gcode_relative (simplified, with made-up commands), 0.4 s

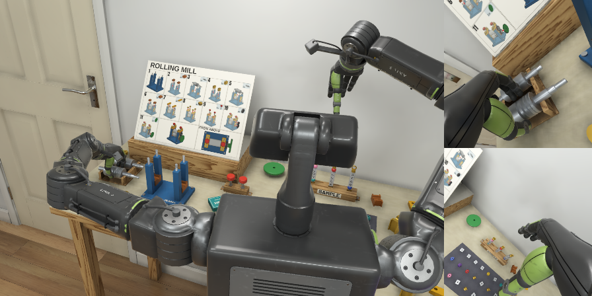R 480 -106 400, 0 0 -100, 100 0 0, 96, tips 15 -12 123, 21 106 124, 4 106 125, -13 107 122, -28 104 102. L 565 591 43, 19 6 -98, -96 20 -17, 45, tips 15 -17 124, 23 -77 125, 6 -77 125, -10 -40 66, -21 -39 60. Base. Camera -523 53 821, 85 12 -51, 15 -99 2

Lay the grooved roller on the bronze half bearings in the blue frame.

T2 G91 G1 X0.1 Y0.2 Z-8.4 A0.0 B0.0 C0.0 S45.0
